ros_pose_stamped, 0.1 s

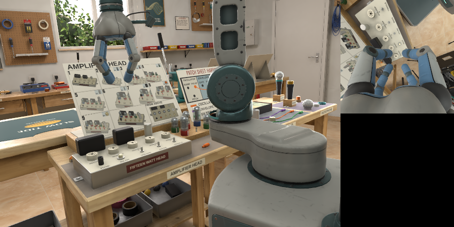R 465 64 270, 0 0 -100, 0 100 0, 42, tips 0 -30 157, 30 0 157, 0 30 157, -30 0 157. Base. Camera -30 525 306, 57 -79 -22, -82 -58 -7
pose: {position: {x: 0.4653, y: 0.0635, z: 0.2702}, orientation: {x: 0.000, y: 1.000, z: -0.001, w: 0.000}}
gripper: {position: 0.0415}
thumb: {thumb_x: 0.0000, thumb_y: -0.0302, thumb_z: 0.1573}
index: {index_x: 0.0303, index_y: 0.0000, index_z: 0.1574}
middle: {middle_x: 0.0000, middle_y: 0.0303, middle_z: 0.1574}
ring: {ring_x: -0.0304, ring_y: 0.0000, ring_z: 0.1574}
base: {forward: 0.0000, left: 0.0000, turn_left: 0.000}

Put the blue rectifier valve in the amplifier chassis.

pose: {position: {x: 0.4651, y: 0.0575, z: 0.2681}, orientation: {x: 0.004, y: 1.000, z: 0.000, w: 0.000}}
thumb: {thumb_x: 0.0000, thumb_y: -0.0304, thumb_z: 0.1573}
index: {index_x: 0.0307, index_y: 0.0000, index_z: 0.1575}
middle: {middle_x: 0.0000, middle_y: 0.0307, middle_z: 0.1575}
ring: {ring_x: -0.0308, ring_y: 0.0000, ring_z: 0.1575}
